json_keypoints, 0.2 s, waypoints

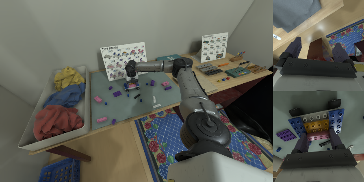R 432 -590 68, 0 1 -100, -77 -63 -1, 63. L 366 446 307, 0 0 -100, 0 -100 0, 94. Head -69 47. Camera 189 -74 598, 25 -63 -73, -93 -36 0
{"right": {"points": [431.8, -590.8, 187.5, 463.7, -563.6, 67.7, 399.9, -616.0, 67.3]}, "left": {"points": [365.8, 445.6, 426.8, 365.9, 388.6, 306.8, 365.9, 502.6, 306.8]}, "head": [-1.198, 0.821]}

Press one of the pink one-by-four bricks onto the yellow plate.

{"right": {"points": [430.9, -590.9, 179.5, 459.5, -566.7, 59.6, 402.2, -613.6, 59.4]}, "left": {"points": [365.7, 445.9, 426.8, 365.8, 388.9, 306.9, 365.7, 502.9, 306.8]}}
